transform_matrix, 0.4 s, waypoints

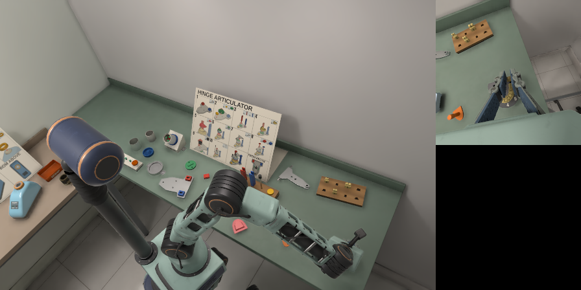R 436 -386 92, 59 10 -80, 16 -99 0, 12. Base. Camera -72 -551 1191, 36 58 -73, 72 -67 -18
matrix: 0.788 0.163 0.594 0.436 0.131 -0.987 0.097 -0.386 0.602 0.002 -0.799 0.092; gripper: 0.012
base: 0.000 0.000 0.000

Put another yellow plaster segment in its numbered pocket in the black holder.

matrix: 0.788 0.162 0.594 0.432 0.131 -0.987 0.096 -0.387 0.602 0.002 -0.799 0.087; gripper: 0.008
